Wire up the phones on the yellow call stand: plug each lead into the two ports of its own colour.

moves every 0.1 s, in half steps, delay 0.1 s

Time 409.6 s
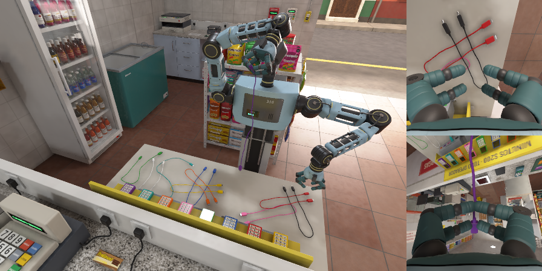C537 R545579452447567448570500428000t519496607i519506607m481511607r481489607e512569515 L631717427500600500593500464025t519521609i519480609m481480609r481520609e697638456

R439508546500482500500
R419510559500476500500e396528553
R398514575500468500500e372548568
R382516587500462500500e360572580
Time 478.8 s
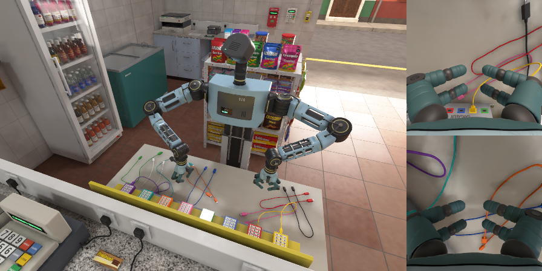C537 R471740462500600500563500578025t519479609i519521609m481521609r481479609e429658520 L583729437501600500594499465022t519519609i519481609m481481610r481518610e651641444

B502537500
B503548500
B503554500
B503554500
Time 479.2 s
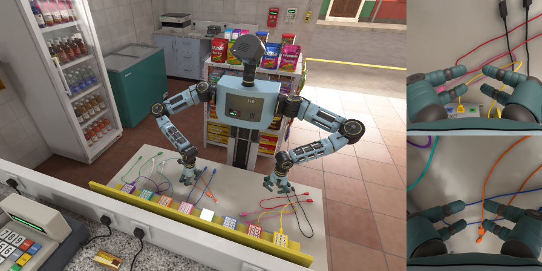C537 R488739454500600500563500578025t519479609i519521609m481521609r481479609e446658512 L600729429501600500594500465022t519519609i519481609m481481610r481518610e668641437

B503549500
B502538501
B501523501
hold
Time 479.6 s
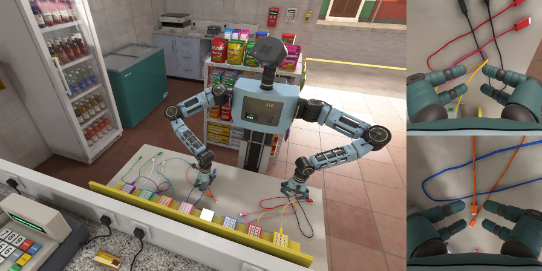C537 R504739447499600500563500578025t519479609i519521609m481521609r481479609e461658506 L616730422500600501594500465022t519519609i519481609m481481610r481518610e682641430

hold
hold
hold
L506502499
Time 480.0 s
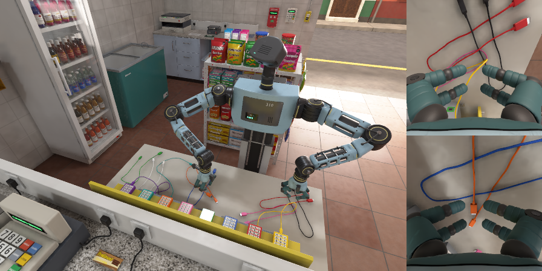C537 R502740448500600500563500578025t519479609i519521609m481521609r481479610e461658506 L614729423501600500594499465022t519519609i519481609m481481610r481518610e682641430

L506502499500500502500
hold
hold
hold
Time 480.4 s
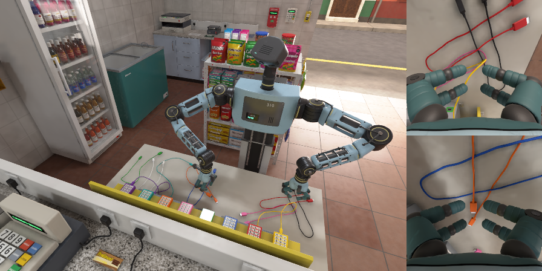C537 R503739447500600500563500578025t519479609i519521609m481521609r481479610e461658506 L615729422500600500594500465022t519519609i519481609m481481610r481518610e683641430

R491506506
R485514509
R485532509
R491548508
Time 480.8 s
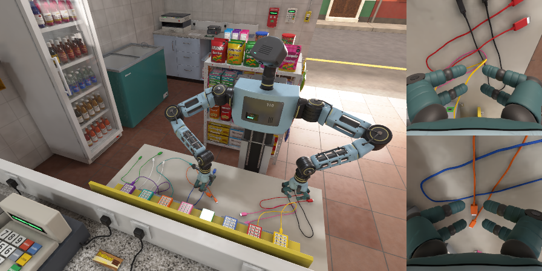C537 R501742448500600500563500578025t519479609i519521609m481521609r481479609e461659507 L615729422500600500594500465022t519519609i519481609m481481610r481518610e683641430

R497560505
R498562502
R500554502
R500542502
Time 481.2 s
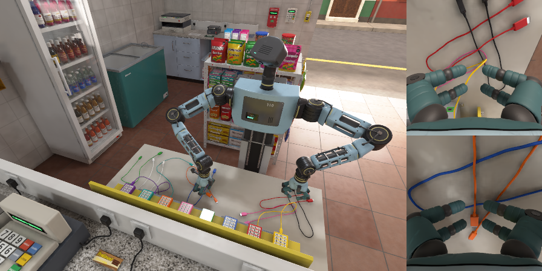C537 R501751448500600500563500578025t519479609i519521609m481521609r481479610e463662505 L614729422500600500594500465022t519519609i519481609m481481610r481518610e683641430

R506524497
R511512494
R511510494
R508512497
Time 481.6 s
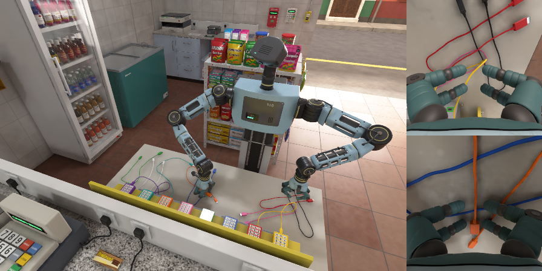C537 R502755447500600500563500578025t519480609i519521609m481520609r481479609e464664504 L615729422500600500594500465022t519519609i519481609m481481610r481518610e683641430

R504510499
Rt500505500i500495500m500495500r500505500
hold
hold
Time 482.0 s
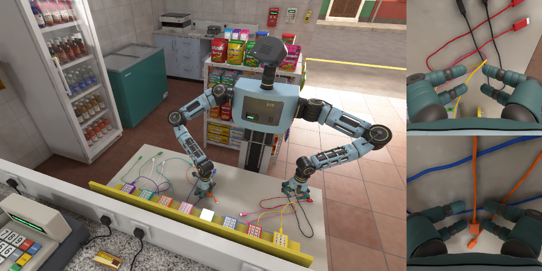C537 R502755447500600500563500578018t519483608i519518608m481518608r481483608e464665503 L615729422500600500594500465022t519519609i519481609m481481610r481518610e682641430

Rt500504501i500496501m500496501r500504501
R498508502500502500500t500504501i500496501m500496501r500504501
Rt500504501i500496501m500498501r500499501
Rt500504501i500496501m500501501
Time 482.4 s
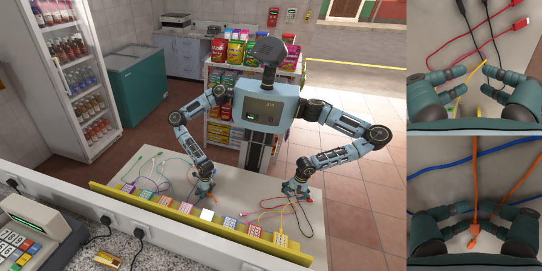C537 R503755447500600500563500578010t519487609i519514609m481516609r481486609e464665503 L615729422500600500594500465022t519519609i519481609m481481610r481518610e682641430

Rt500505500i500496500
Ri500496501
Rt500504501i500496501
Rt500504501i500496501
Rt500504501i500496501
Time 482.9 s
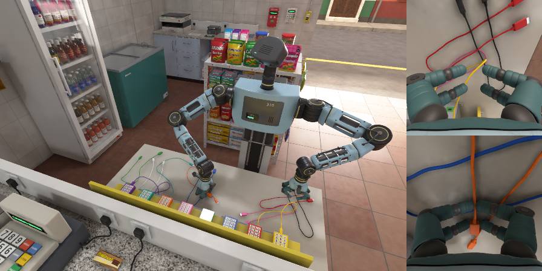C537 R502755447500600500563500578000t519493608i519509608m481516608r481485608e464665503 L615729422500600500594500465022t519519609i519481609m481481610r481518610e682641430

Rt500503498i500495497m500495498r500505498
Rt500509492i500485488m500485490r500516489
Rt500514485i500478477m500477479r500523478
R498508502t500515484i500477475m500477478r500523477
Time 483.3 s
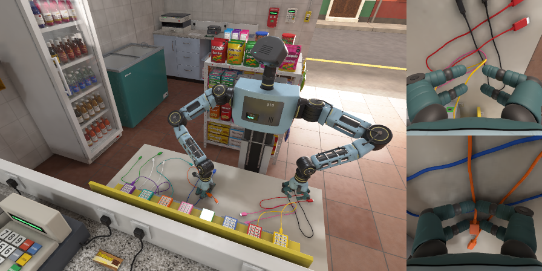C537 R503755447500600500563500578000t519495608i519508608m481514607r481487608e464665503 L615729422500600500594500465022t519519609i519481609m481481610r481518610e682641430

Rt500514486i500479477
Rt500513488i500480479m500478480r500521480
hold
hold
R498476502500500500500
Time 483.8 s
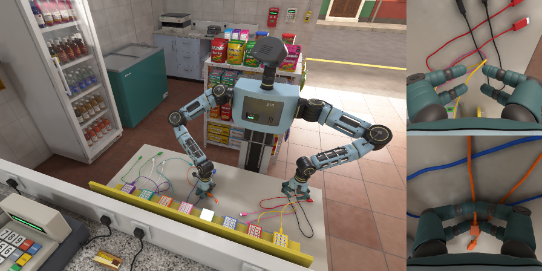C537 R503756447500600499563500578000t519496606i519505606m481514606r481488607e464665503 L615729422500600500594500465022t519519609i519481609m481481610r481518610e682641430

R497442505
R495394505500500498500r500521479
R492356510498502498500
R488326514497502496500
